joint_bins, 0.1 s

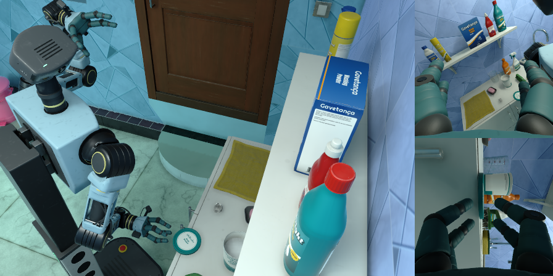R joints -32 2 -33 73 -97 -103 136, 178 -280 861, 43 -90 -1, 1 -1 100, 30, tips 19 -23 131, 19 23 131, -19 23 131, -19 -23 131. L joints 62 24 7 132 -71 84 -100, 276 84 1529, 7 -99 -7, -91 -4 -41, 112, tips 19 66 131, 19 -66 131, -19 -66 131, -19 66 131. Torso joints 850. Camera -195 -838 2024, 53 49 -70, 69 -73 1

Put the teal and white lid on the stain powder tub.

127 130 132 132 128 132 127 68 128 128 128 128 128 128 128 128 128 128 128 128 128 128 128 128 128 128 128 255 128 128 128 128 128 128 128 128 128 128 128 128 128
